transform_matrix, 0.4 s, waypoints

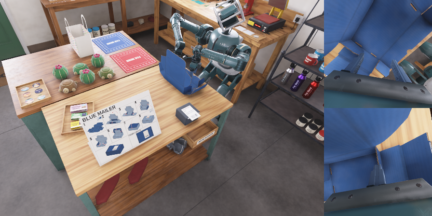R 529 -72 74, 41 8 -91, 5 -100 -7, 0. L 464 118 118, 1 0 -100, -89 -46 -1, 78. Base. Camera 1426 1004 1054, -42 -55 -72, -82 57 4
right matrix: 0.909 0.050 0.414 0.529 0.016 -0.996 0.084 -0.072 0.417 -0.070 -0.906 0.074; gripper: 0.000
left matrix: 0.460 -0.888 0.014 0.464 -0.888 -0.460 -0.002 0.118 0.009 -0.011 -1.000 0.118; gripper: 0.078
base: 0.000 0.000 0.000

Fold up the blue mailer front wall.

right matrix: 0.920 0.058 0.387 0.530 0.026 -0.996 0.086 -0.071 0.391 -0.069 -0.918 0.064
left matrix: 0.038 -0.999 0.007 0.427 -0.999 -0.038 -0.004 0.148 0.005 -0.007 -1.000 0.105
